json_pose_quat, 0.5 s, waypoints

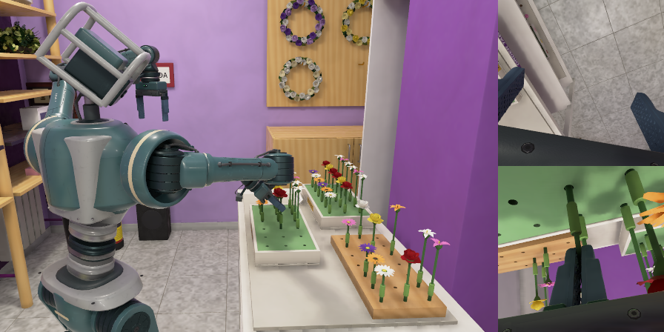R 571 -248 145, 41 -58 -70, 81 58 0, 4. L 372 165 465, 0 0 -100, 0 100 0, 110. Base. Camera -521 -838 639, 80 54 -26, 55 -83 0
{"right": {"position": [0.571, -0.248, 0.145], "rotation": [0.345, 0.421, 0.820, -0.179], "gripper": 0.004}, "left": {"position": [0.372, 0.165, 0.465], "rotation": [0.001, 0.000, 1.000, 0.000], "gripper": 0.110}, "base": [0.000, 0.000, 0.000]}

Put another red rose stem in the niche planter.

{"right": {"position": [0.571, -0.249, 0.119], "rotation": [0.342, 0.420, 0.821, -0.180], "gripper": 0.000}, "left": {"position": [0.374, 0.164, 0.465], "rotation": [0.000, 0.000, 1.000, 0.000]}}
